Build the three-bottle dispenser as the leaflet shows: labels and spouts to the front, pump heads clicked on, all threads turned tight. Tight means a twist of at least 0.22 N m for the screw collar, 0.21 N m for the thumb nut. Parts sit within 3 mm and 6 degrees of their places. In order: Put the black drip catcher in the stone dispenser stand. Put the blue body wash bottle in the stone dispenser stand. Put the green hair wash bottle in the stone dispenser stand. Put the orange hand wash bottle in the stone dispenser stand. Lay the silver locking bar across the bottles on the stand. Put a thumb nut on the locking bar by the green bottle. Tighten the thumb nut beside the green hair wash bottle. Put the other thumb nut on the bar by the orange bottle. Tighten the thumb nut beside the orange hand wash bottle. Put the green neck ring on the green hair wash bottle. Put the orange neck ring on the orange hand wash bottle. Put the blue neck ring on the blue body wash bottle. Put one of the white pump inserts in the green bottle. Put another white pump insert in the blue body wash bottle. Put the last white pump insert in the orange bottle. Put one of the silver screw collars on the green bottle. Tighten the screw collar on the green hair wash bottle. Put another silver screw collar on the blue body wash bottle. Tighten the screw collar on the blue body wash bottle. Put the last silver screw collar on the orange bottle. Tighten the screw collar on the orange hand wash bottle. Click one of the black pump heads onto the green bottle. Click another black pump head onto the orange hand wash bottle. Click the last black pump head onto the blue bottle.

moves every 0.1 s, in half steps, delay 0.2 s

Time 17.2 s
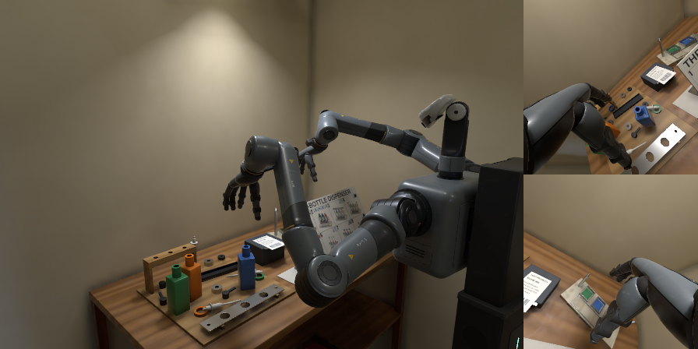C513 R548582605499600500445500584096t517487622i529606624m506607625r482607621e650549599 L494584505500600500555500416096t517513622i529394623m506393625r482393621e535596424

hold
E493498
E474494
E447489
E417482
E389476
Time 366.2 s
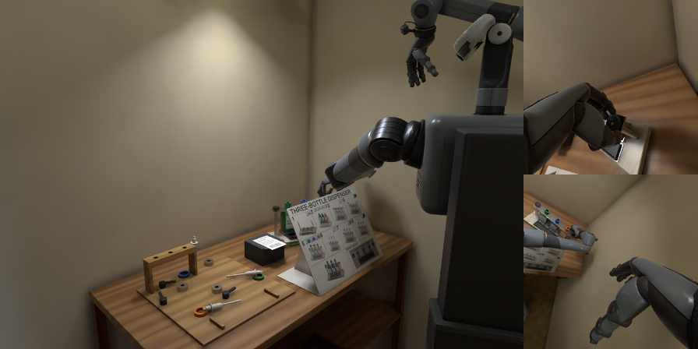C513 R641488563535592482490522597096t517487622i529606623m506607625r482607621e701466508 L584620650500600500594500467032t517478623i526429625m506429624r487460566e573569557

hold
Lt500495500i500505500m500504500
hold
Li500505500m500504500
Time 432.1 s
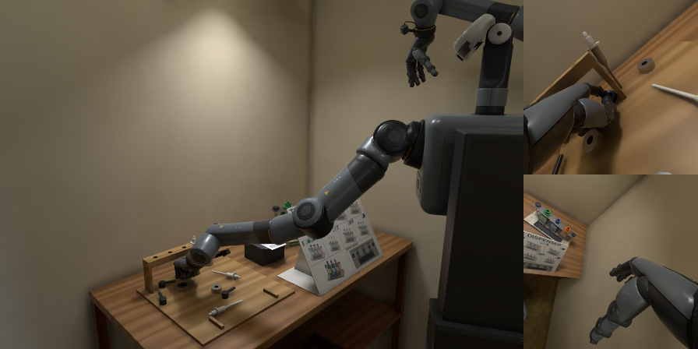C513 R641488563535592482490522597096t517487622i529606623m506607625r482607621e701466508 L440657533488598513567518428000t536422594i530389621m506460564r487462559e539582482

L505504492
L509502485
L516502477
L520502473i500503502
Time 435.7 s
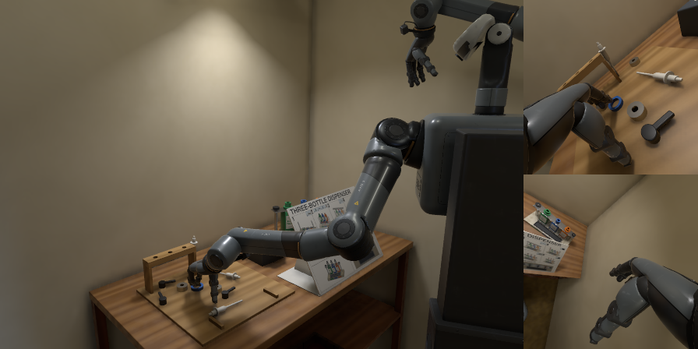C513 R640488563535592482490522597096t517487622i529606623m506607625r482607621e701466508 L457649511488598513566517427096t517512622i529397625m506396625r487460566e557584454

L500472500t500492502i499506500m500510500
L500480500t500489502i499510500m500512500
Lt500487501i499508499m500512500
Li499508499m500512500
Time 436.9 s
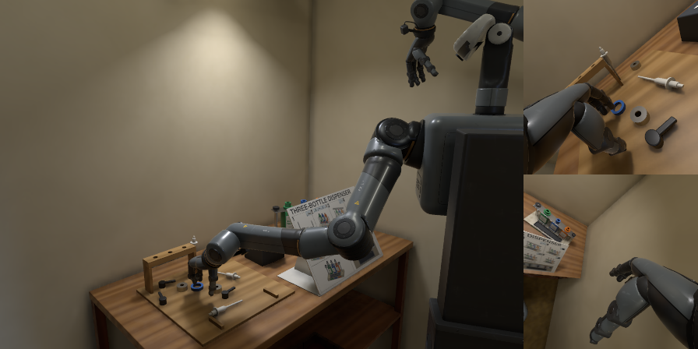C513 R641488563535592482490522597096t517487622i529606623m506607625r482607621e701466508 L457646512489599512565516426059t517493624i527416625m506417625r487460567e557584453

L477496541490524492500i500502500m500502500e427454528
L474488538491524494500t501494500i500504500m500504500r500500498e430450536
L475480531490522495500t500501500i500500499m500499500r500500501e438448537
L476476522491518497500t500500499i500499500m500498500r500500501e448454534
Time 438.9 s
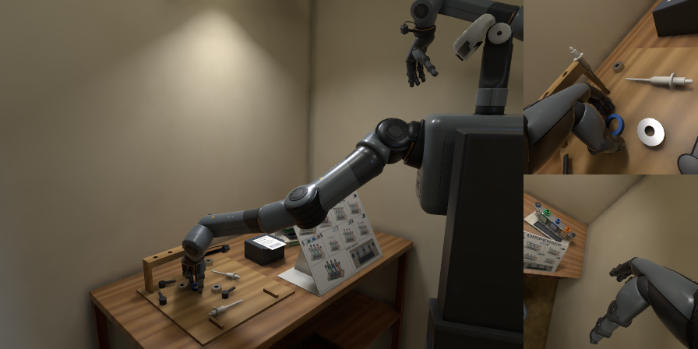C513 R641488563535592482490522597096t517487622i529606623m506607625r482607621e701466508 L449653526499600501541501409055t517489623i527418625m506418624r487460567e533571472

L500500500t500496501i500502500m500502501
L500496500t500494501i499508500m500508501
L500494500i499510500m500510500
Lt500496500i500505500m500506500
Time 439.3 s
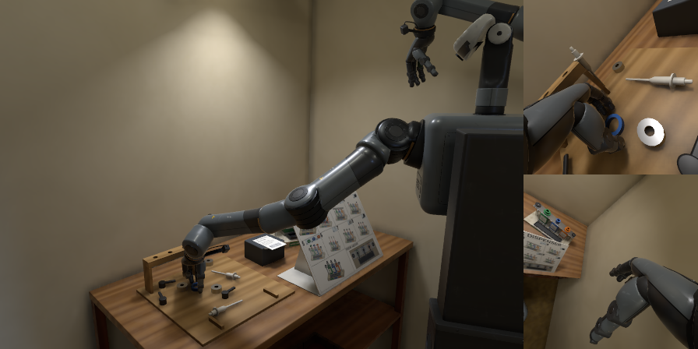C513 R641488563535592482490522597096t517487622i529606623m506607625r482607621e701466508 L449653526499600501541501409052t517487624i527419625m506418625r487460567e533571472

Lt500496500i500504500m500504500
Lt500496500m500502500
Lt500499499m500502499
L500500500t500495499i500503499m500504499r500500499
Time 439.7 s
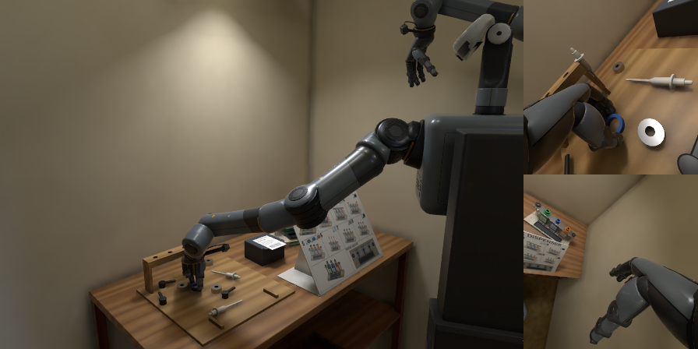C513 R640488563535592482490522597096t517487622i529606623m506607625r482607621e701466508 L449653526500600500541500409038t517481624i526427625m506427625r487460567e533571472

Lt500491498i500505499m500506498r500500497
Lt500489498i500506499
Lt501488498m500506498r500500497
Lr500500497
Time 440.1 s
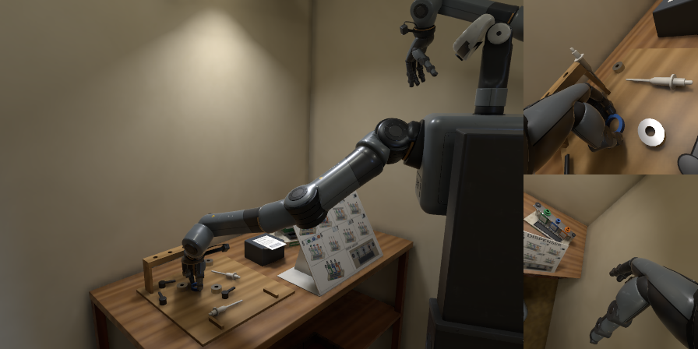C513 R640488563535592482490522597096t517487622i529606623m506607625r482607621e701466508 L449653526500600500541500409034t517480623i526430624m506429624r487460565e533571472

Lt501491499m500505499r500500497
L500498500t501493499i500503499m500504499r500500497
L499492498t501495499r500500497
L499474498t500496500i500502500m500503500r500499498
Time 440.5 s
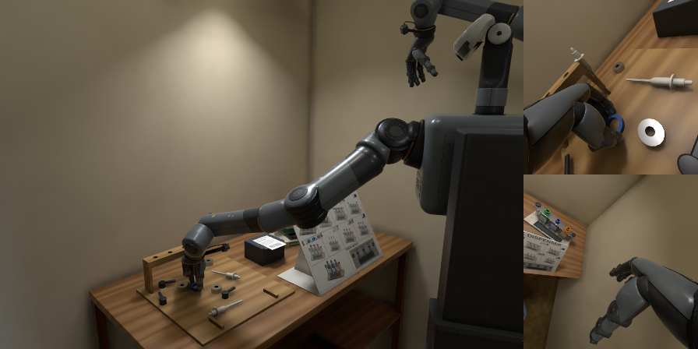C513 R640488563535592482490522597096t517487622i529606623m506607625r482607621e701466508 L449653526500600500541500409034t517480623i526430625m506429624r487460561e533571472

L503456501t500498500
L515436516t499502501i500496501m500496501r500500507
L532426534r500500507
L548432552r500500506
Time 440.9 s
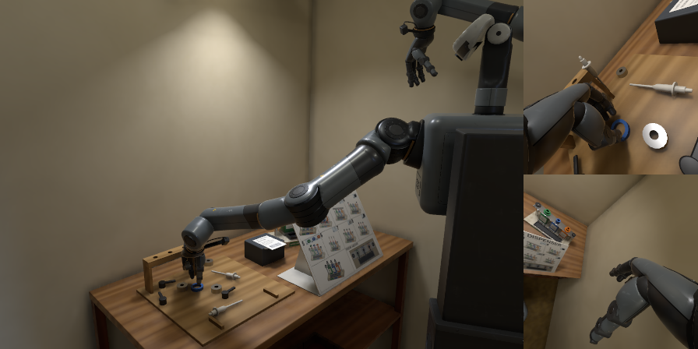C513 R640488563535592482490522597096t517487622i529606623m506607625r482607621e701466508 L450646526500600500541500409028t517476623i525432624m506432624r487459559e533568468

L559444566t500501500e509490473
L564454573e510504486
L565460575500502500500e504504495
L568466575
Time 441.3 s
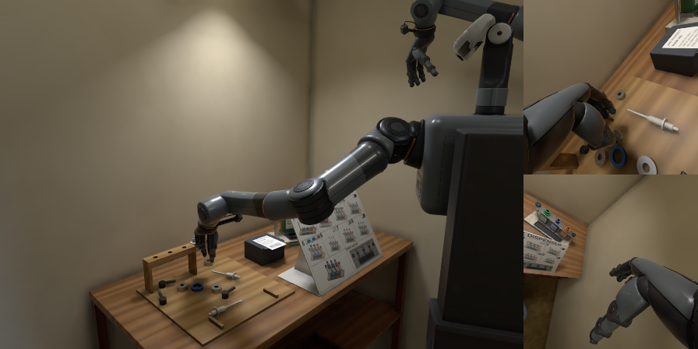C513 R641488563535592482490522597096t517487622i529606623m506607625r482607621e701466508 L462631539500600500541500409033t517478624i526428625m506428625r487459566e534563459

L569468577
L569468577
L570470579
L570472579
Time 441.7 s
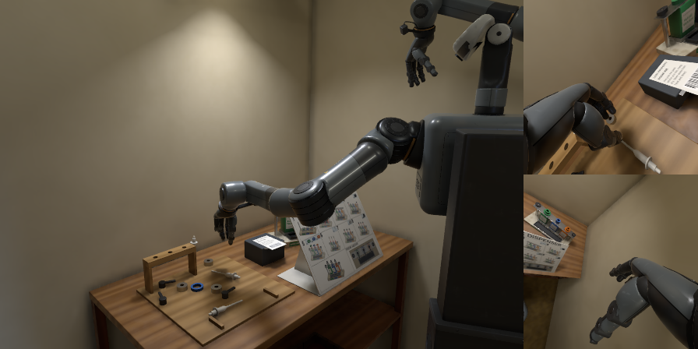C513 R640488563535592482490522597096t517487622i529606623m506607625r482607621e701466508 L477624555500600500540500408034t517478624i526428625m506428625r487459566e534564459

L570472579
L570472579500502500500
L570470579
L569472577
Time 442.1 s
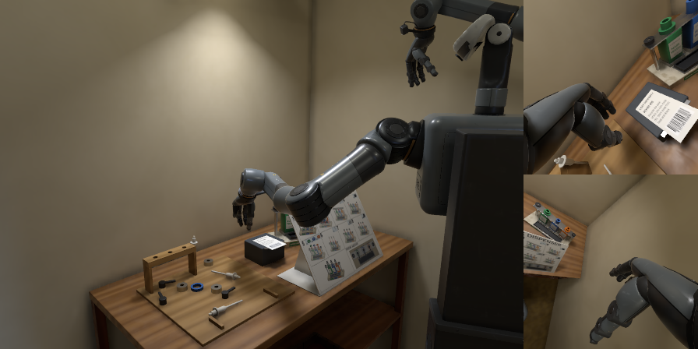C513 R640488563535592482490522597096t517487622i529606623m506607625r482607621e701466508 L493618573500600500539500408034t517478624i526428625m506428625r487459566e533567465

L570472579
L572470578
L572470578500502500500
L570472579e489496571
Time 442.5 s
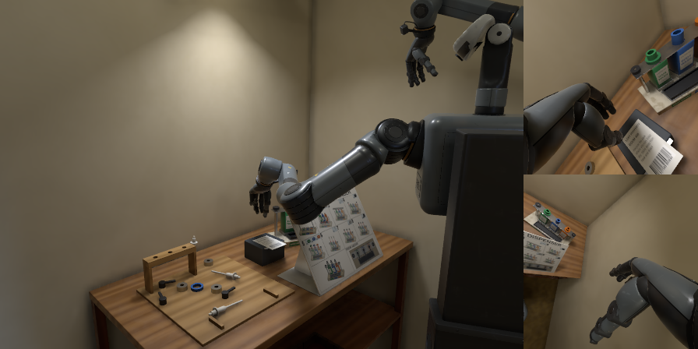C513 R640488563535592482490522597096t517487622i529606623m506607625r482607621e701466508 L508612590500600500539499408034t517478624i526428625m506428625r487459566e530570477

L569472577
L570472576
L572470578502502499500
L573472579
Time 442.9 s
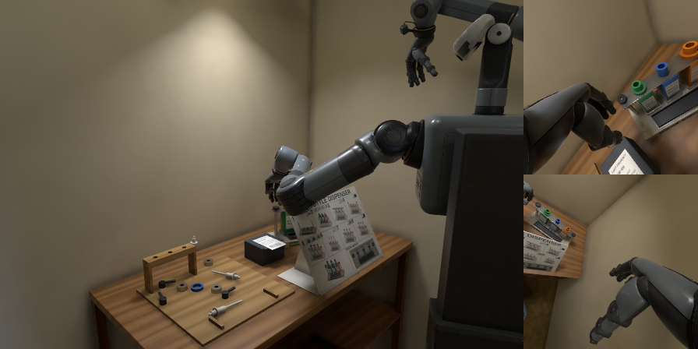C513 R640488563535592482490522597096t517487622i529606623m506607625r482607621e701466508 L524606607501600499538499408034t517478624i526428625m506428625r487459566e528570493

L573478579
L573486579
L572496578
L565518568502502499500
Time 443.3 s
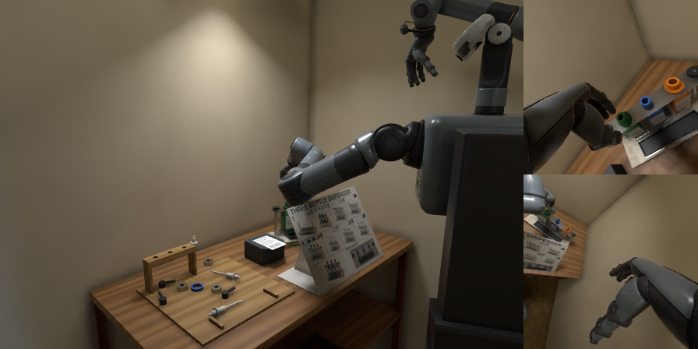C513 R640488563535592482490522597096t517487622i529606623m506607625r482607621e701466508 L539601624501600499537499407034t517478624i526428625m506428625r487459566e531569512

L551540553
L528550529
L510546508
L501530497e501506494
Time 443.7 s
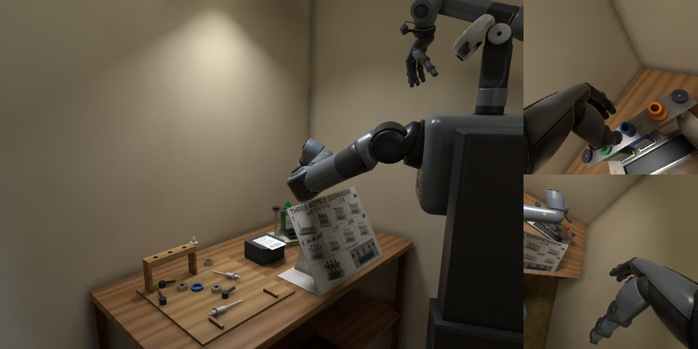C513 R641488563535592482490522597096t517487622i529606623m506607625r482607621e701466508 L552606638501600499537499407034t517478624i526428625m506428625r487459566e538571528

hold
L499500498500502500500
hold
hold
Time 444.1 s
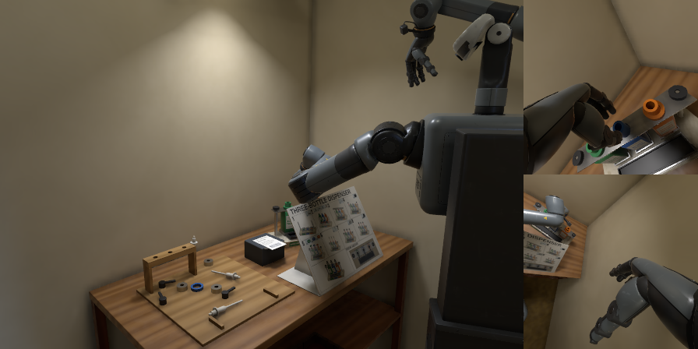C513 R640488563535592482490522597096t517487622i529606623m506607625r482607621e701466508 L552611638502600499537499407034t517478624i526428625m506428625r487459566e540572528

L497470495500502500500t500502500i500498500m500498500
L486446483500506500500t500503500i500497500m500497500
L462464456500512500500
L440498429500516500500
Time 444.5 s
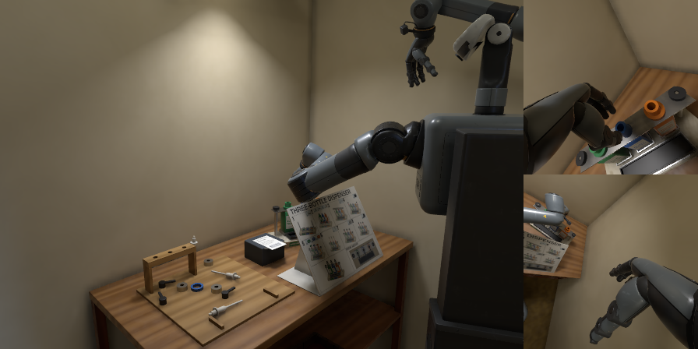C513 R641488563535592482490523597096t517487622i529606623m506607625r482607621e701466508 L552607638501600500535499406036t517479624i526427625m506427625r487459566e539571528

L428516418500518500500
L428524418500518500500
L430528421500518500500
L430530421498518501500
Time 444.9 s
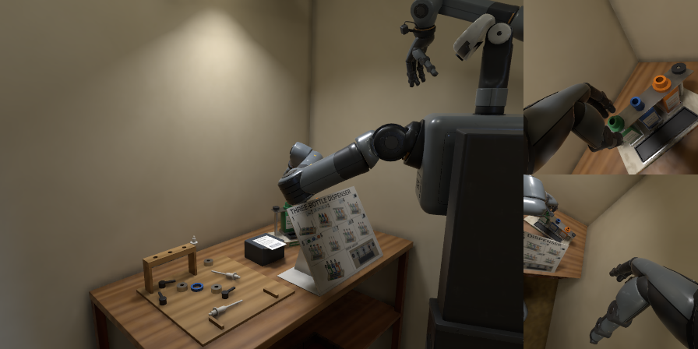C513 R640488563535592482490522597096t517487622i529606623m506607625r482607621e701466508 L539607622501600500523500403039t517481624i526425625m506425625r487459566e531569513

L432528420498518501500
L431528419500518500500
L431528419499518498500
L432528420499518498500
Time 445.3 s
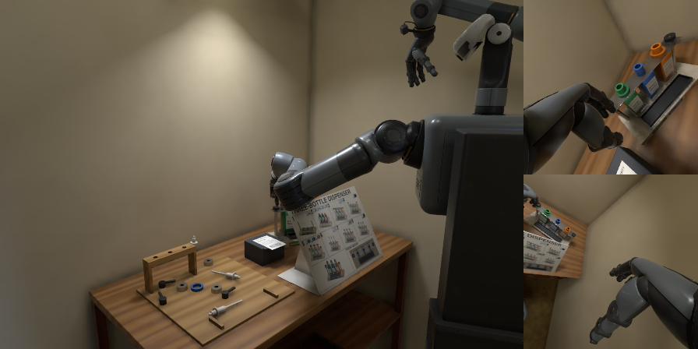C513 R641488563535592482490523597096t517487622i529606623m506607625r482607621e701466508 L523613605500600500509500400039t517481624i526425625m506425625r487459566e527567493

L432528420500518500500
L432528420498518501500
L432528420498516501500
L434528419500514500500
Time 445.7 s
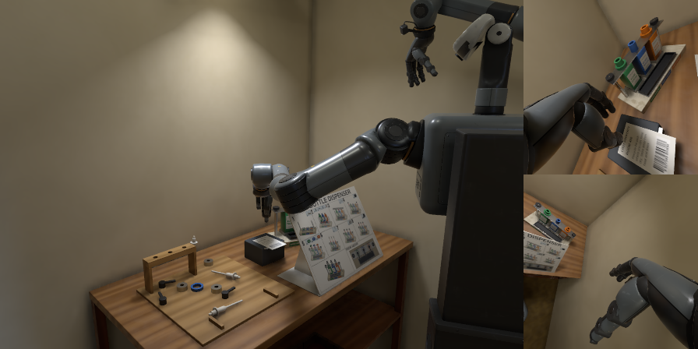C513 R640488563535592482490522597096t517487622i529606623m506607625r482607621e701466508 L508619587500600500496501400039t517481624i526425625m506425625r487459566e527563479

L434528419
L432528420499504498500
L432528420
L435528421
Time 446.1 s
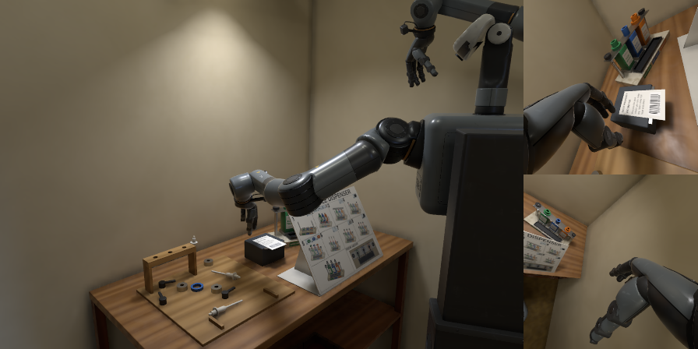C513 R640488563535592482490522597096t517487622i529606623m506607625r482607621e701466508 L493625570500600501488501401039t517481624i526425625m506425625r487459566e528562470

L434528419
L433528422
L435528421
L437526424e495498510
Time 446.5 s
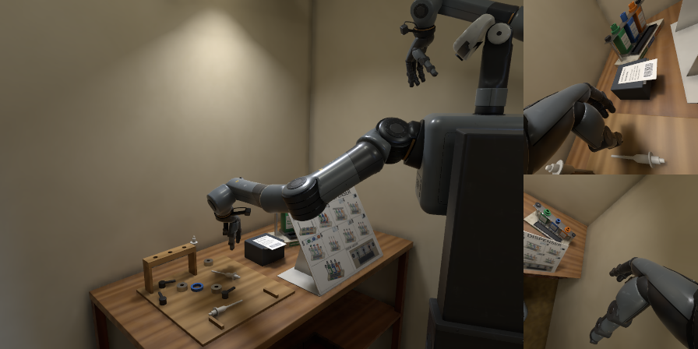C513 R640488563535592482490522597096t517487622i529606623m506607625r482607621e701466508 L477631552500600501487501401039t517481624i526425625m506425625r487459566e530563466

L446522435
L461516454
L479508475
hold
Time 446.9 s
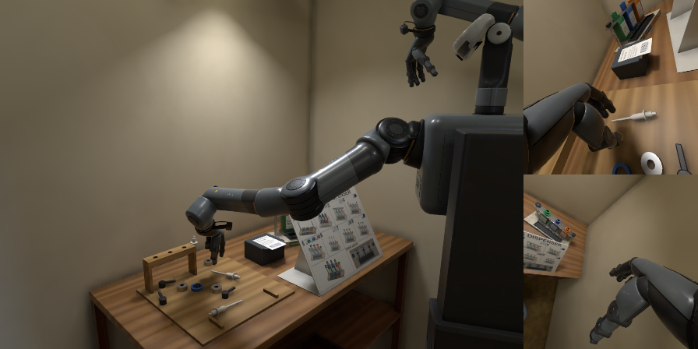C513 R640488563535592482490522597096t517487622i529606623m506607625r482607621e701466508 L464636537500600501487501401039t517481624i526425625m506425625r487459566e530564468

hold
hold
L499486498t500502500i500498500m500498500
L499474498t500508500i501492500m500493500
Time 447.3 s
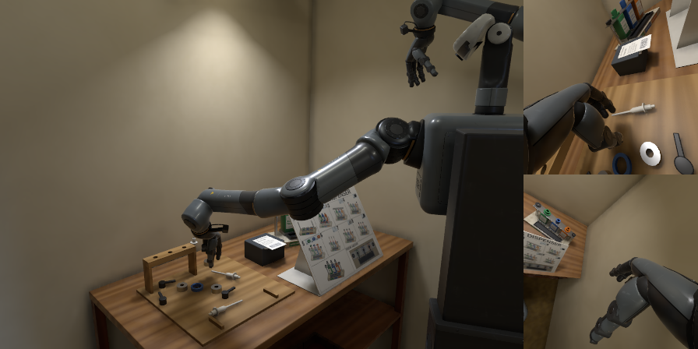C513 R641488563535592482490522597096t517487622i529606623m506607625r482607621e701466508 L463636535500600500487500401039t517481624i526425625m506425625r487459566e530564469

L500478500m500493500
hold
hold
hold
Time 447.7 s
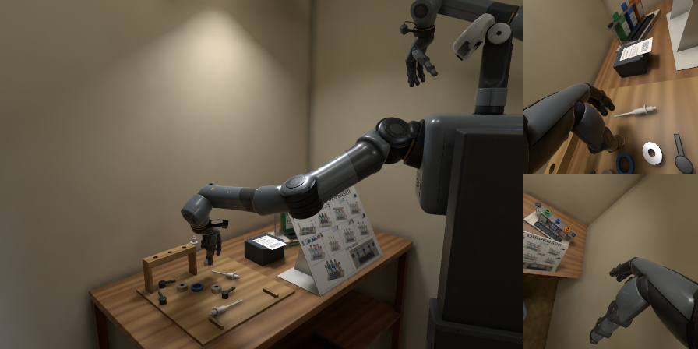C513 R640488563535592482490522597096t517487622i529606623m506607625r482607621e701466508 L463633535500600500487500401053t517488624i527418625m506419625r487459566e529563468

hold
L492506495499492498500
L479518485497472499500e498494494
L463532472496450500500e500492486
L451538460497438499500e503496486
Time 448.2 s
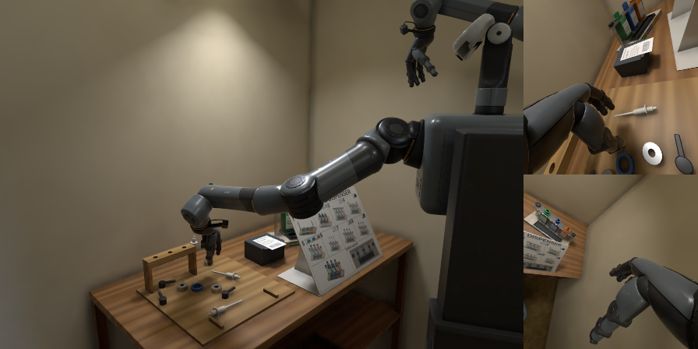C513 R640488563535592482490522597096t517487622i529606623m506607625r482607621e701466508 L462633535500600500490500401055t517489624i527418625m506418625r487459566e529563468

L450534459501440502500e503496486
L461524466502454503500e503496486
L480512480502474503500e503498491
Le501496494
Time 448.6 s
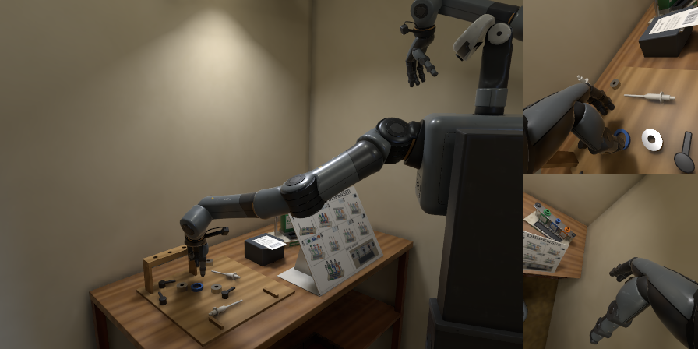C513 R640488563535592482490522597096t517487622i529606623m506607625r482607621e701466508 L452641527501600499530498405055t517489624i527418625m506418625r487459566e530561466

L499500498
hold
hold
L501520502
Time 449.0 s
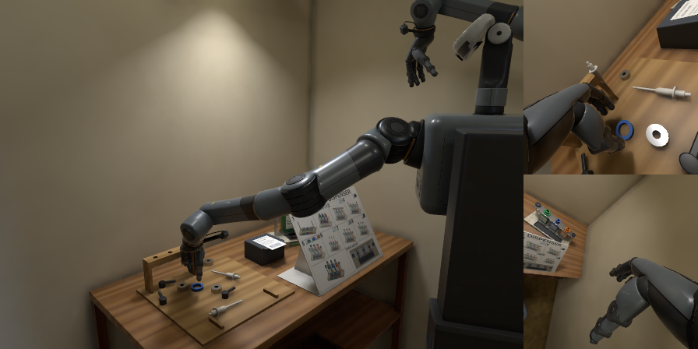C513 R640488563535592482490522597096t517487622i529606623m506607625r482607621e701466508 L450642525500600500541500409055t517489624i527418625m506418625r487459566e530561464

L503540501
L503546501
L500540500
L502532499
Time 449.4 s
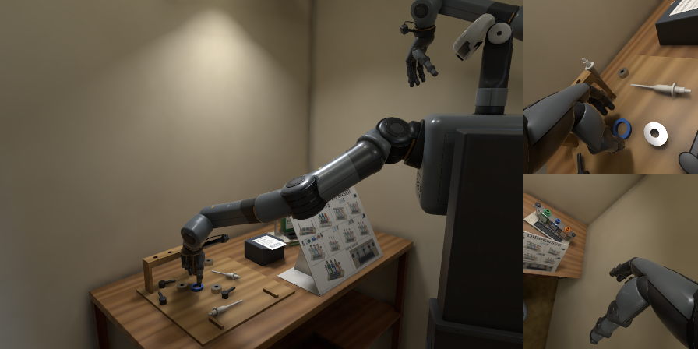C513 R640488563535592482490522597096t517487622i529606623m506607625r482607621e701466508 L450646525500600500541500409055t517489624i527418625m506418625r487459566e530563467

L502522499
L502510499
Lm500499500
hold
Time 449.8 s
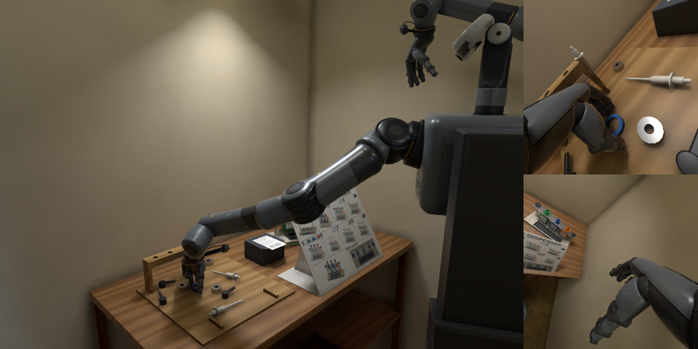C513 R640488563535592482490522597096t517487622i529606623m506607625r482607621e701466508 L450653525500600500541500409055t517489624i527418625m506418624r487459566e531567471

hold
L500502500t500496500i500502500m500502500
L499498498t500491500i499508500m500508500
Lt500499500i500501500m500501500
Lt500495500i500503500m500502500r500500499
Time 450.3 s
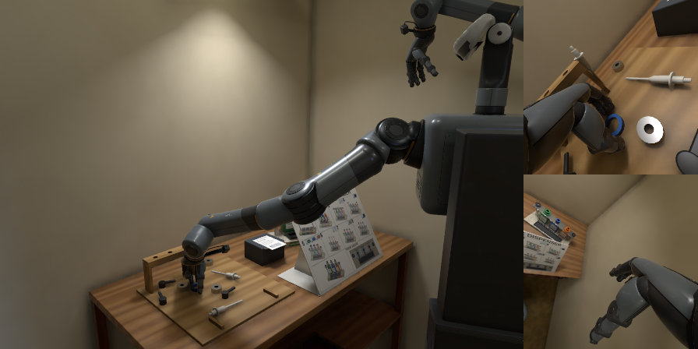C513 R641488563535592482490522597096t517487622i529606623m506607625r482607621e701466508 L450653525500600500541500409054t517488624i527417625m506418624r487459566e531568471

Lt501491499i500504499m500504499r500500497
Lt501487498i499507499m500507499
Lt501489498i500506499m500506499r500500497
Lt500491498i500506499m500506499r500500497
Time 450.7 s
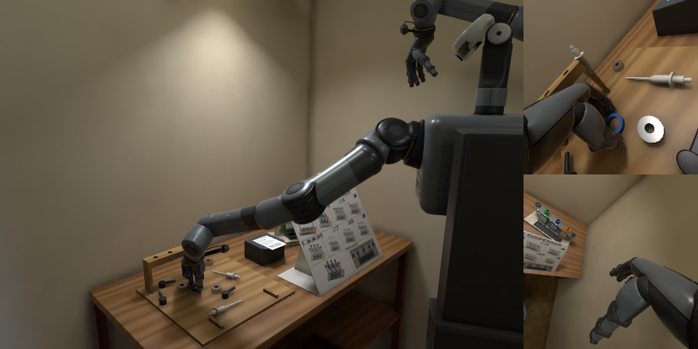C513 R640488563535592482490522597096t517487622i529606623m506607625r482607621e701466508 L449653525500600500541500409042t517481624i526423625m506423624r487459565e531567471

Lt500492499
Lm500506499r500500497
Lt501491499
Lt501490498i500505500m500506499r500499497
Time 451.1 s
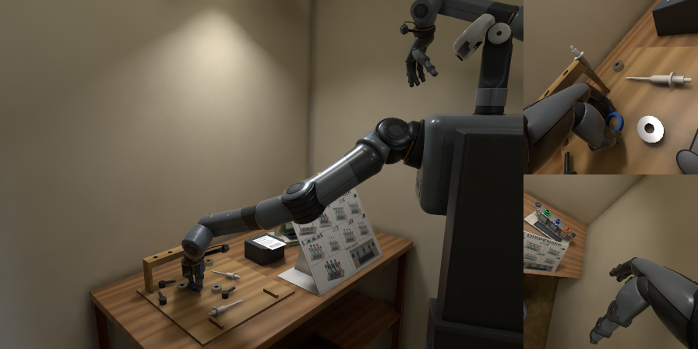C513 R640488563535592482490522597096t517487622i529606623m506607625r482607621e701466508 L449653525500600500541500409035t517477623i526426624m506426624r487459561e531567471

hold
L502498499
L501492502t501489498r500499498
L507482507
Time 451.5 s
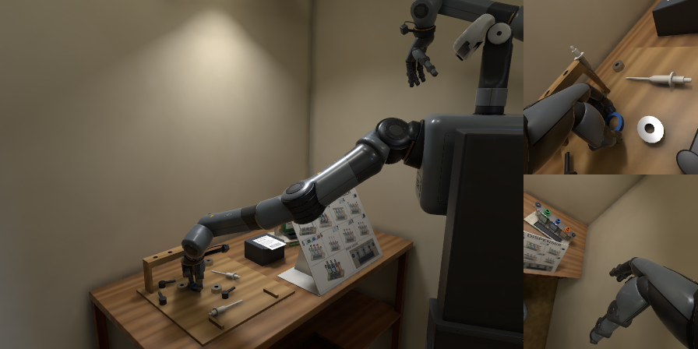C513 R640488563535592482490522597096t517487622i529606623m506607625r482607621e701466508 L449653525500600500541500409035t517478623i526426624m506426624r487458558e531567471

L516472518
L534466538
L551464557
L562464570500502500500
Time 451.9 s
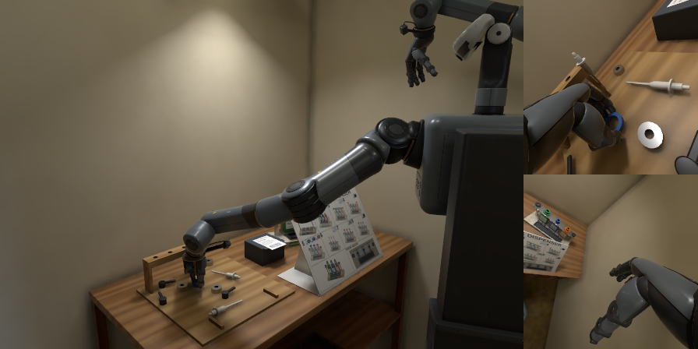C513 R640488563535592482490522597096t517487622i529606623m506607625r482607621e701466508 L451650527500600500541500409035t517478623i526427625m506426624r486457556e531565467

L567466574e501484480
L567466574e509502487
L566464572e508510495
L564462573
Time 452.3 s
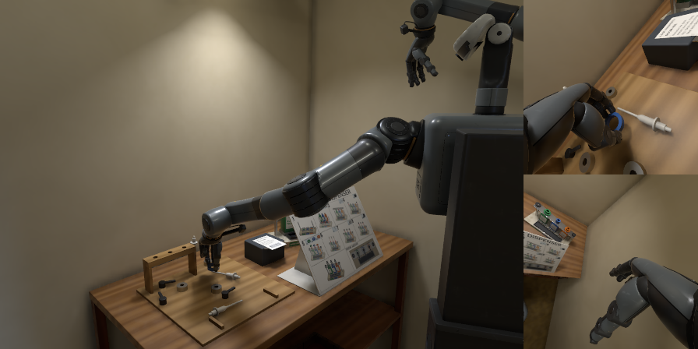C513 R641488563535592482490522597096t517487622i529606623m506607625r482607621e701466508 L465642541500600499540499408035t517478623i526427625m506426624r486457556e531560461

L566464572
L566464572500502500500
L564464573
L565462575
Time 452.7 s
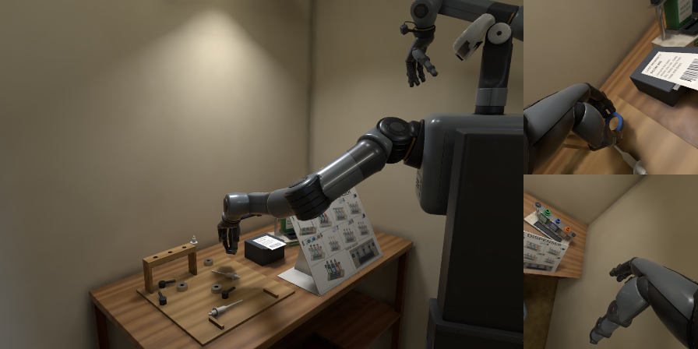C513 R640488563535592482490522597096t517487622i529606623m506607625r482607621e701466508 L479634557501600500540499408035t517478623i526426625m506426624r486457556e532562461

L567462574
L567464574500502500500
L567462574
L567462574
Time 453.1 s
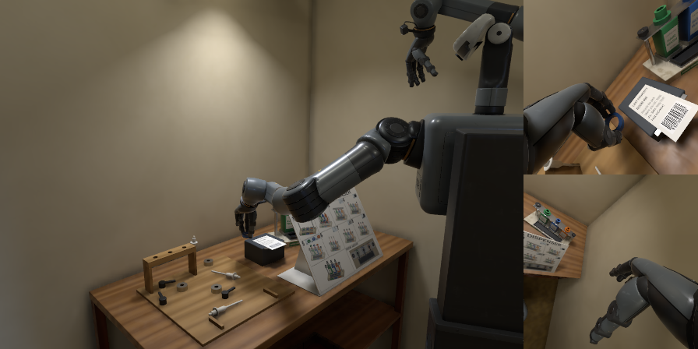C513 R640488563535592482490522597096t517487622i529606623m506607625r482607621e701466508 L494626573501600499539499408035t517478623i526427625m506426624r486457556e531565467

L567464574
L567464574500502500500
L566462572e489500564
L566462572e490496566
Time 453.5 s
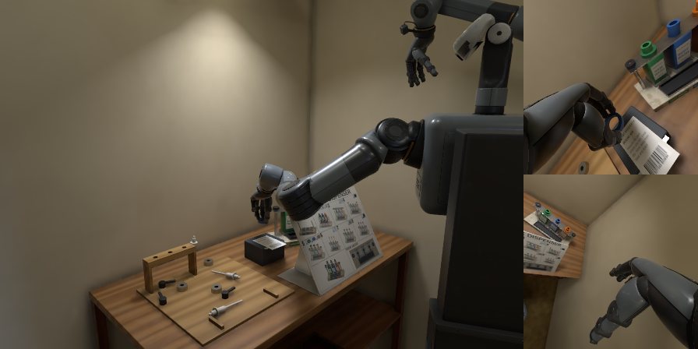C513 R640488563535592482490522597096t517487622i529606623m506607625r482607621e701466508 L509618589501600499538499408035t517478623i526427625m506426624r486457556e529568478

L567462574
L567462574502502499500
L568464573
L568468573
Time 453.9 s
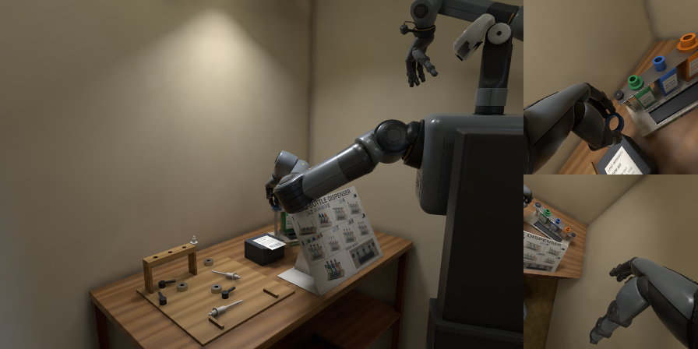C513 R640488563535592482490522597096t517487622i529606623m506607625r482607621e701466508 L524610606501600499537499407035t517478623i526427625m506426624r486457556e527568493

L568470575
L569476574500502500500
L569486574
L560512564
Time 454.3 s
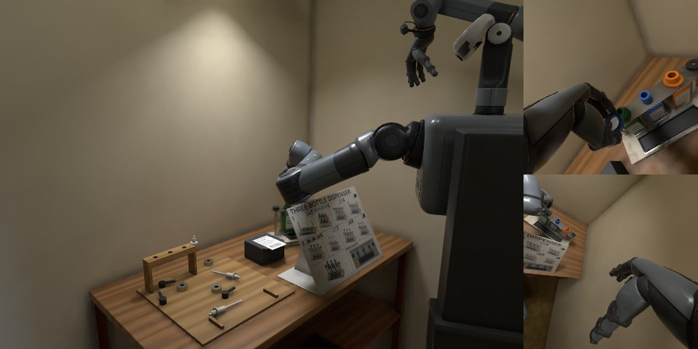C513 R640488563535592482490522597096t517487622i529606623m506607625r482607621e701466508 L539603622501600499537499407035t517478623i526427625m506426624r486457556e529567511

L549534550e530510550
L527546528
L507544507
L501528497
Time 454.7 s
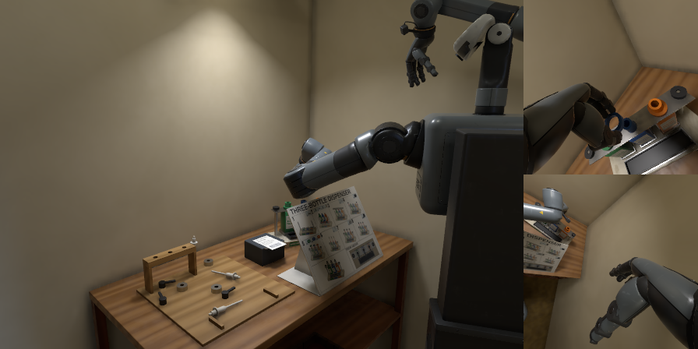C513 R641488563535592482490522597096t517487622i529606623m506607625r482607621e701466508 L552606636501600498536498407035t517478623i526427625m506426624r486457556e536568527

hold
L499502498500502500500
hold
hold
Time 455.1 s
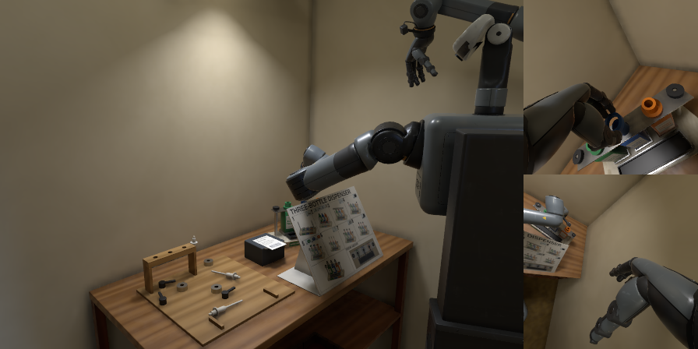C513 R640488563535592482490522597096t517487622i529606623m506607625r482607621e701466508 L553611637501600499536498407035t517478623i526427625m506426624r486457556e538570527

L500506500
L500512500
L502516499
L502514499
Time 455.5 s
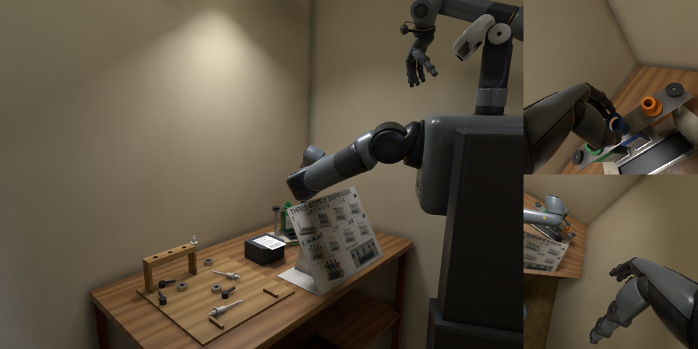C513 R641488563535592482490522597096t517487622i529606623m506607625r482607621e701466508 L553612637501600499535498406035t517478623i526427625m506426624r486457556e538570527

hold
L500502500
hold
hold
